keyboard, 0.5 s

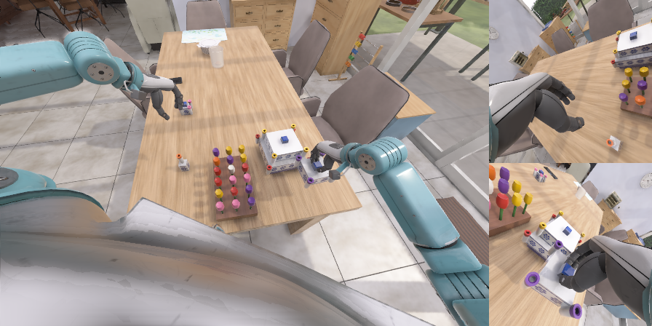R 257 487 305, 0 100 0, -23 0 97, 21, tips 15 29 124, 21 65 125, 4 66 124. L -233 353 428, 0 100 0, -46 0 -89, 41, tips 15 -19 124, 21 -75 126, 4 -75 125. Base. Head 22 57. Camera 672, 0 84 54, 100 0 0

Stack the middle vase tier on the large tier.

R> a51 r45 w89 x15
